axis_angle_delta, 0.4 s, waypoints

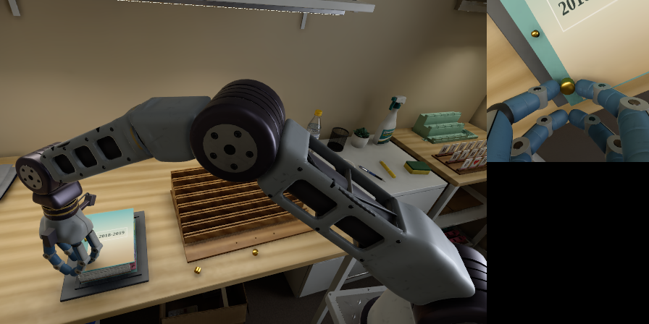R 950 -253 873, 3 12 -99, -95 31 1, 15, tips 18 -16 146, 18 15 146, -18 8 146, -18 -8 146. Base. Camera 693 164 1458, -19 -79 -58, -98 16 10

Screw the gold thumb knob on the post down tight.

position: 0.0 0.0 0.0; rotation: -0.31 0.62 0.72 0.1; gripper: 2.6; thumb: 0.0 -0.5 0.0; index: 0.0 0.6 0.0; middle: 0.0 1.2 0.0; ring: 0.0 -1.1 0.0
base: 0.0 0.0 0.0
